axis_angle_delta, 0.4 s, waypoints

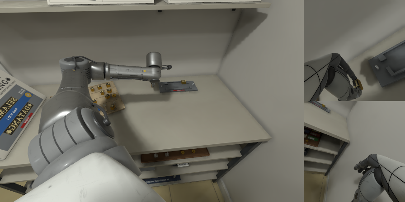R 469 -332 911, 0 0 -100, 91 42 0, 104, tips 9 -10 133, 25 112 135, 6 113 135, -11 113 131. L 559 598 878, -1 -1 -100, -46 -89 2, 10, tips 16 -33 134, 17 -68 135, 7 -49 67, -11 -47 60. Base. Head 50 43. Camera 107 65 1375, 47 56 -68, 77 -64 0

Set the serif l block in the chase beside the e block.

right position: 0.0 0.0 0.0; rotation: 0.98 -0.19 0.03 0.1; thumb: 0.0 0.0 0.0; index: 0.0 0.0 0.0; middle: 0.0 0.0 0.0; ring: 0.0 0.0 0.0
left position: 11.6 -3.3 0.2; rotation: 0.17 -0.18 -0.97 4.7; gripper: 0.0; thumb: 0.1 -1.8 -0.5; index: 0.2 1.6 -0.5; middle: 0.0 0.0 0.0; ring: 0.0 0.0 0.0
base: 0.0 0.0 0.0
